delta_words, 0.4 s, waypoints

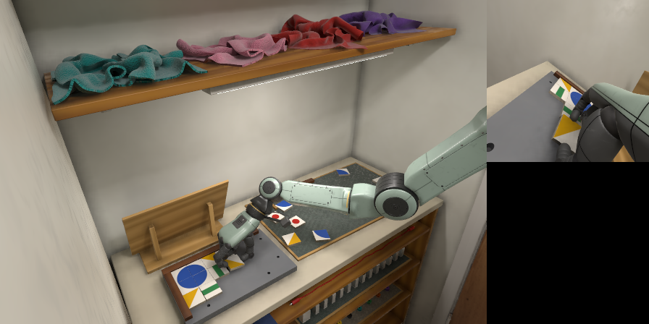R -77 743 700, -18 98 -11, -84 -21 -50, 27, tips 22 24 129, 22 88 131, 8 54 76, -14 51 67. Camera 769, -3 48 88, 100 6 0

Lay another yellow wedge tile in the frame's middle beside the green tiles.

R up 6 open 2t501499500i500501500m500500500r500500500
